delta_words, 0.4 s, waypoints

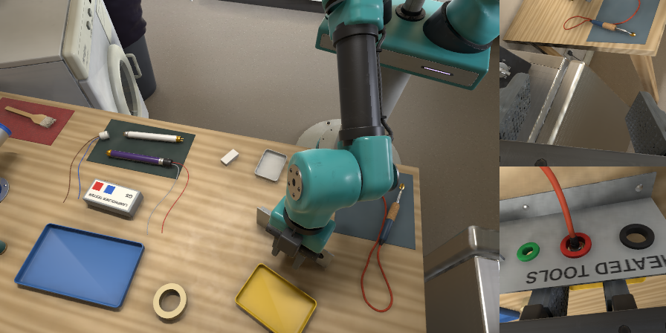R 66 575 187, -15 96 -22, 83 0 -56, 32. L 556 422 358, -79 45 -41, -6 62 79, 94. Camera 628, -1 84 54, 100 1 0

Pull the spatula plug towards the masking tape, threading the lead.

R left 1 away 1 tipaway 0 close 32 L right 1
